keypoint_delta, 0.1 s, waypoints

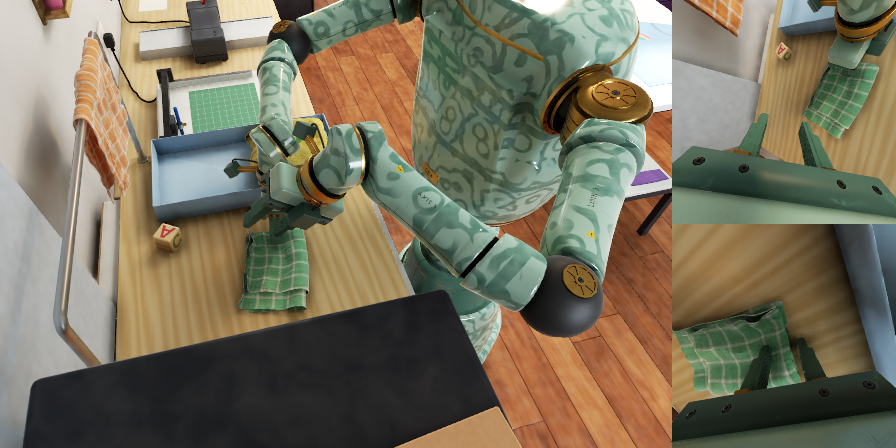R -115 778 637, -6 98 -17, -2 17 98, 36. L -103 577 486, -64 76 9, 76 62 19, 44. Base. Camera 795, 1 76 64, 100 -1 0

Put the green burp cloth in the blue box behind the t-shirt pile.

R500504505500496498500496466 L499500501 B500500500
